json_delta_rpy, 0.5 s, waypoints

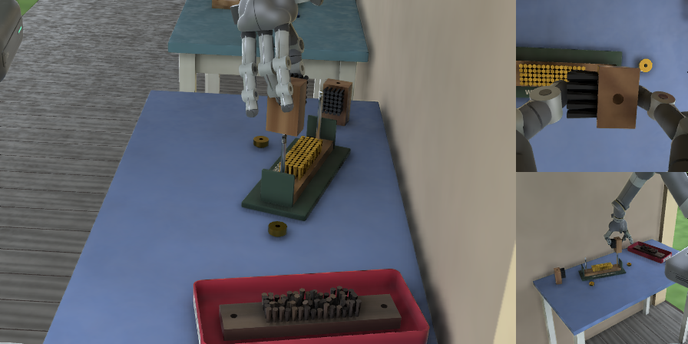R 624 -5 226, 28 -17 -94, -46 -89 3, 59, tips 0 -43 176, 30 95 176, 0 39 178, -30 100 175. Camera 414 -1291 729, 11 88 -46, 99 -11 4

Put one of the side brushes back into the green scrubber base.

{"arm": {"position": {"x": 0.2, "y": 1.7, "z": -54.8}, "rotation": {"roll": 0.0, "pitch": -0.2, "yaw": 0.0}, "grip": 0.29, "thumb": {"thumb_x": 0.0, "thumb_y": 20.6, "thumb_z": -4.7}, "index": {"index_x": 0.0, "index_y": -0.4, "index_z": 0.2}, "middle": {"middle_x": 0.0, "middle_y": -30.8, "middle_z": -8.8}, "ring": {"ring_x": 0.0, "ring_y": -0.4, "ring_z": 0.2}}}
